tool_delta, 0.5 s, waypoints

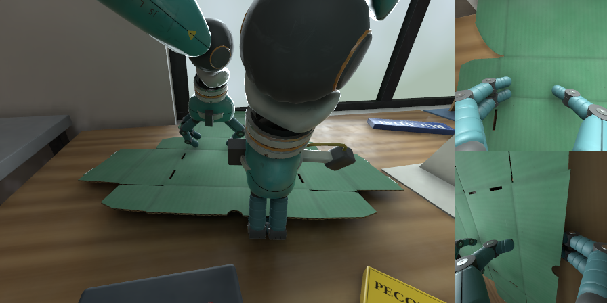R 49 217 243, 2 91 42, -4 42 -91, 48, tips 0 -33 130, 12 32 130, -12 32 131. L -36 226 449, -4 90 44, 100 8 -6, 63, tips 0 41 139, 12 -38 138, -12 -39 140. Base. Head -7 29. Camera 245, 0 49 87, 100 0 0

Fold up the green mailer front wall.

R500500500499500501499t500500500i500498500m500500500 L441470460496467498498t500498499i500500500m500500499 B500500500
